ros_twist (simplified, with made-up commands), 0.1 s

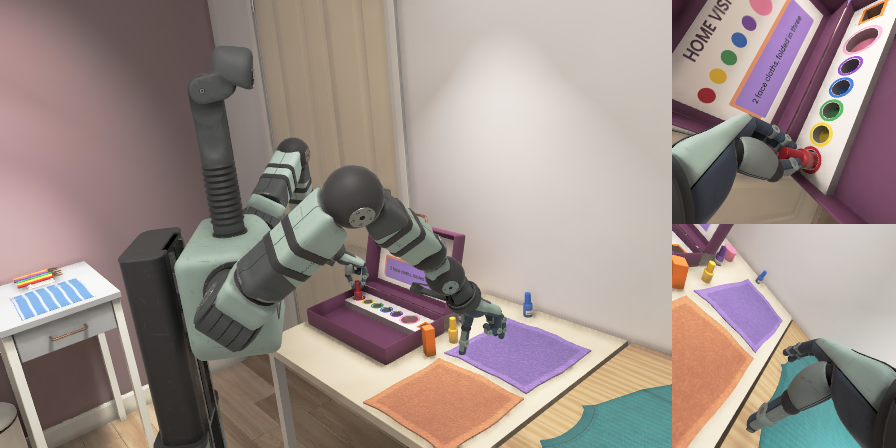R 521 -76 199, -1 0 -100, 86 51 -1, 81, tips 13 -11 103, 20 89 104, 5 90 105, -9 34 56. L 310 555 71, 0 1 -100, -97 -23 0, 9, tips 13 -27 105, 20 -50 106, 5 -50 105, -9 -36 47. Base. Camera 256 -1077 798, 1 95 -30, 99 -4 -11

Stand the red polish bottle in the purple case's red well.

right_twist: {linear: {x: 0.000, y: 0.000, z: 0.000}, angular: {x: 0.00, y: 0.00, z: 0.00}}
right_gripper: {position: 0.081}
right_thumb: {thumb_x: 0.000, thumb_y: 0.000, thumb_z: 0.000}
right_index: {index_x: 0.000, index_y: 0.000, index_z: 0.000}
right_middle: {middle_x: 0.000, middle_y: 0.000, middle_z: 0.000}
right_ring: {ring_x: 0.000, ring_y: 0.000, ring_z: 0.000}
left_twist: {linear: {x: -0.002, y: 0.002, z: -0.017}, angular: {x: 0.00, y: 0.00, z: 0.00}}
left_gripper: {position: 0.000}
left_thumb: {thumb_x: 0.000, thumb_y: 0.000, thumb_z: 0.000}
left_index: {index_x: 0.000, index_y: 0.000, index_z: 0.000}
left_middle: {middle_x: 0.000, middle_y: 0.000, middle_z: 0.000}
left_ring: {ring_x: 0.000, ring_y: 0.000, ring_z: 0.000}
cmd_vel: {linear: {x: 0.000, y: 0.000}, angular: {z: 0.00}}
